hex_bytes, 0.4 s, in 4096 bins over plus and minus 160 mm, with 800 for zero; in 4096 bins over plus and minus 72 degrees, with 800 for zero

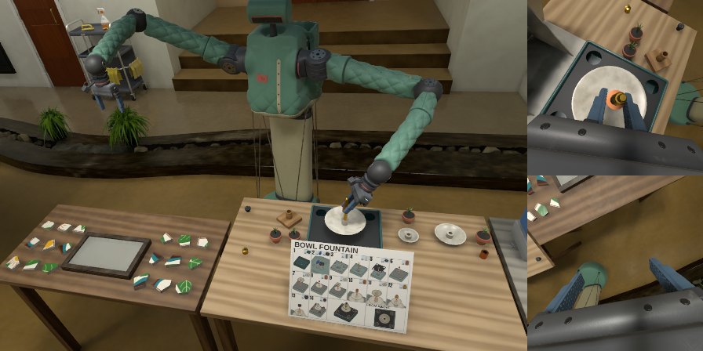R -772 721 1510, 0 100 0, -93 0 37, 110. L 245 1039 1077, -57 82 -3, -5 0 100, 27. Base. Camera 1263, -6 62 79, 100 9 0

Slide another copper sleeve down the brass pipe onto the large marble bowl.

8008008008008008000006FE800960800800800D8C800800800
